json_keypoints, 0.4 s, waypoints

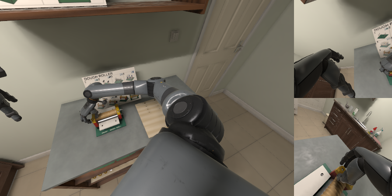R 598 -122 133, 0 0 -100, 18 98 0, 29, tips 17 24 124, 26 69 125, 6 70 124, -13 40 66. L 604 58 431, 0 0 -100, -100 0 0, 96, tips 17 13 122, 29 -106 123, 6 -107 125, -18 -107 121. Base. Head -53 47. Camera 98 -64 712, 41 -54 -73, -80 -61 0
{"right": {"points": [598.2, -122.1, 252.7, 593.8, -146.0, 132.7, 602.6, -97.4, 132.8], "thumb": [16.8, 23.8, 123.7], "index": [25.6, 69.5, 124.8], "middle": [5.6, 70.1, 124.3], "ring": [-13.1, 40.1, 66.4]}, "left": {"points": [603.7, 57.8, 550.8, 545.7, 57.8, 430.8, 661.7, 57.8, 430.8], "thumb": [16.9, 12.6, 122.0], "index": [29.1, -106.0, 123.5], "middle": [5.6, -106.9, 124.6], "ring": [-18.0, -107.0, 121.0]}, "base": [0.0, 0.0, 0.000], "head": [-0.920, 0.820]}

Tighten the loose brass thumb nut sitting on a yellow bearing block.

{"right": {"points": [598.3, -121.6, 251.8, 593.2, -136.3, 131.7, 603.4, -106.4, 131.8], "thumb": [16.8, 32.3, 123.7], "index": [24.6, 63.5, 124.8], "middle": [5.6, 59.1, 124.3], "ring": [-13.2, 40.1, 66.5]}, "left": {"points": [604.1, 58.1, 550.5, 546.2, 58.1, 430.4, 662.2, 58.2, 430.5]}}
